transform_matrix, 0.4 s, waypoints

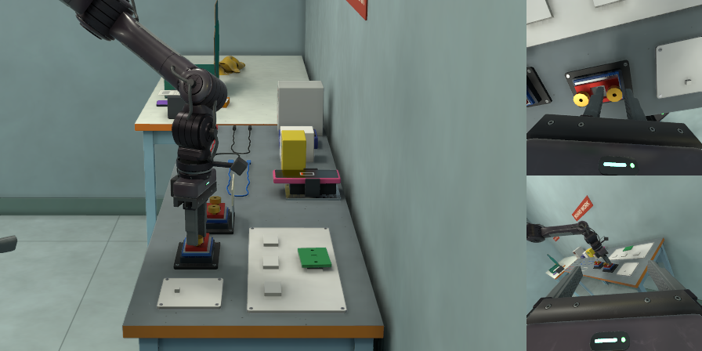R 306 -183 249, 51 86 -7, 76 -49 -44, 110. L 431 308 52, 0 0 -100, -2 -100 0, 34. Base. Camera 963 -1161 651, -25 92 -29, 96 26 0
right matrix: 0.408 0.756 0.511 0.306 -0.170 -0.487 0.857 -0.183 0.897 -0.437 -0.070 0.249; gripper: 0.110
left matrix: 1.000 -0.020 -0.001 0.431 -0.020 -1.000 0.004 0.308 -0.001 -0.004 -1.000 0.052; gripper: 0.034
base: 0.000 0.000 0.000

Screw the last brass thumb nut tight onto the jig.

right matrix: 0.408 0.756 0.511 0.306 -0.171 -0.487 0.857 -0.183 0.897 -0.437 -0.070 0.249
left matrix: 0.653 0.757 -0.001 0.431 0.757 -0.653 0.004 0.308 0.002 -0.003 -1.000 0.052
